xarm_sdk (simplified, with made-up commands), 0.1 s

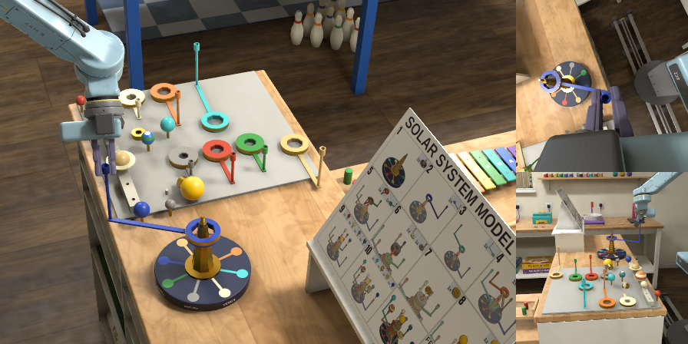R 434 -73 234, -12 -64 -76, -98 18 0, 11. Base. Camera 239 -1226 1236, 29 70 -66, 94 -35 4
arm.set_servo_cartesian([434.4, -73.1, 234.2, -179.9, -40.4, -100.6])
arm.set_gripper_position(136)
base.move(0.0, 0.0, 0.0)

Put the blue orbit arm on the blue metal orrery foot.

arm.set_servo_cartesian([434.3, -72.4, 195.4, -179.7, -40.2, -100.7])
arm.set_gripper_position(0)
